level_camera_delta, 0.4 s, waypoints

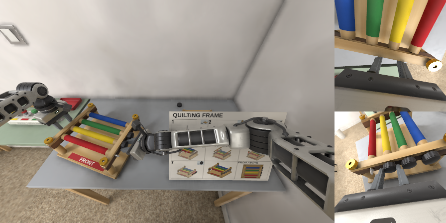R -175 466 254, -78 58 23, 32 5 95, 33. L -492 459 358, -2 100 1, -31 0 -95, 40. Base. Head 0 45. Camera 563, 0 71 71, 100 0 0

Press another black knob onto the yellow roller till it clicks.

R503499498500500502490 L499500501499501498501 B500500500
